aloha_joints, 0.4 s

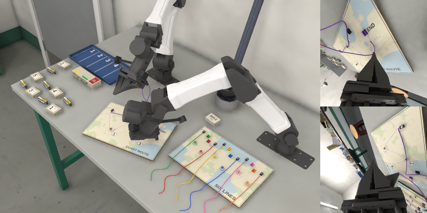R joints 24 -30 142 19 103 -71, 369 -252 133, 76 8 -64, -65 7 -76, 0. L joints 41 41 74 45 66 13, 367 -75 27, -3 -51 -86, 53 72 -44, 0. Camera 958 584 951, -52 -53 -66, -71 71 -1
[0.724, 0.718, 1.289, 0.783, 1.159, 0.230, 0.00, 0.412, -0.515, 2.478, 0.331, 1.802, -1.236, 0.00]

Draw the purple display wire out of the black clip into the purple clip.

[0.747, 0.619, 1.449, 0.627, 1.237, 0.253, 0.00, 0.412, -0.515, 2.478, 0.331, 1.802, -1.236, 0.00]
